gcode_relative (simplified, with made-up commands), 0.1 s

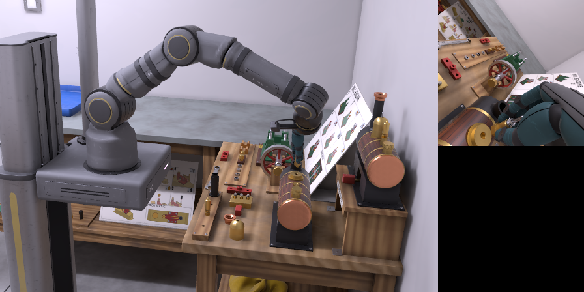R 542 31 180, 6 8 -99, -8 99 8, 5, tips 13 30 105, 20 48 106, 5 45 105. Base. Camera 505 -1173 636, -13 93 -34, 99 15 4

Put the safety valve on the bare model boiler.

G91 G1 X-0.1 Y0.0 Z-0.9 A0.0 B0.0 C0.0 S0.0
